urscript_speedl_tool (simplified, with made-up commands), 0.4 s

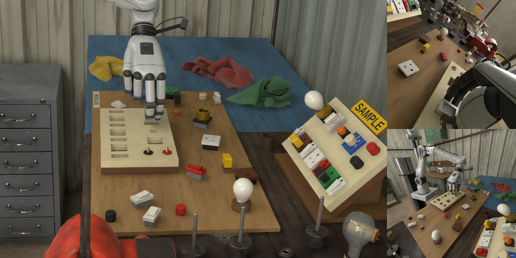R -71 665 1583, 0 100 0, 15 0 -99, 25, tips 22 42 176, 34 88 178, 10 88 178, -15 61 79, -31 59 72. Base. Camera 755, 2 41 91, 100 -6 0

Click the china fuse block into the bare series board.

speedl(in_tool([-0.003, 0.008, 0.016, -0.06, -0.03, 0.04]), a=5)
rq_move(237)
set_thumb([0.000, 0.000, 0.000])
set_index([0.000, 0.000, 0.000])
set_middle([0.000, 0.000, 0.000])
set_ring([0.000, 0.000, 0.000])
set_little([0.000, 0.000, 0.000])
set_base([0.000, 0.000, 0.000])
